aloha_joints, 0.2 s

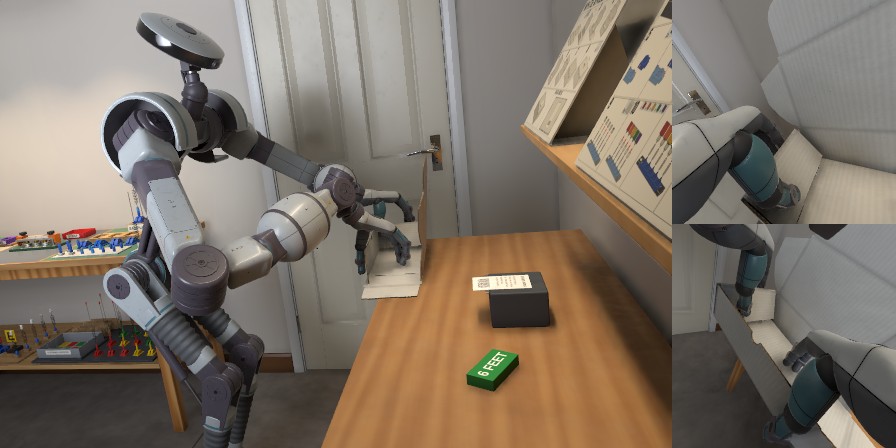R joints 63 41 -56 121 36 -70 34, 616 -39 22, 0 4 -100, 85 53 2, 99, tips 21 -2 153, 30 119 155, 7 116 154. L joints 70 41 -68 125 1 -113 107, 650 167 64, 33 8 -94, -65 -70 -28, 62, tips 22 -14 153, 30 -97 155, 6 -96 155. Torso joints 448. Base. Camera 871 -1488 495, -24 94 -23, 97 22 -13
[1.221, 0.711, -1.188, 2.187, 0.010, -1.971, 1.872, 0.52, 0.022, -0.014, 0.153, 0.030, -0.097, 0.155, 0.006, -0.096, 0.155, 1.106, 0.720, -0.974, 2.119, 0.626, -1.224, 0.590, 0.83, 0.021, -0.002, 0.153, 0.030, 0.119, 0.155, 0.007, 0.116, 0.154, 0.448, 0.000, 0.000, 0.000]

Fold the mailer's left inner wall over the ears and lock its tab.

[1.220, 0.713, -1.188, 2.189, 0.008, -1.969, 1.871, 0.49, 0.019, -0.016, 0.153, 0.030, -0.095, 0.155, 0.006, -0.097, 0.155, 1.110, 0.715, -0.973, 2.114, 0.640, -1.234, 0.588, 0.83, 0.022, -0.001, 0.153, 0.030, 0.119, 0.155, 0.006, 0.117, 0.154, 0.448, 0.000, 0.000, 0.000]
